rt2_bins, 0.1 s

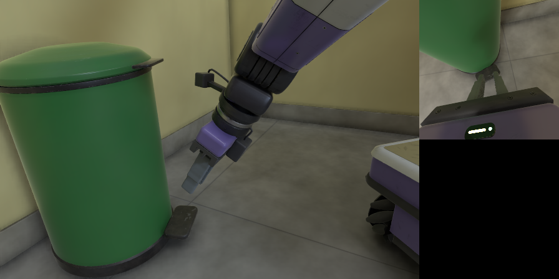R 675 -332 136, 40 -35 -85, -66 -75 0, 25. Camera 739 131 416, -19 -90 -39, -97 23 -7

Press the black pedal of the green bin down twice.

0 122 131 140 128 128 128 104
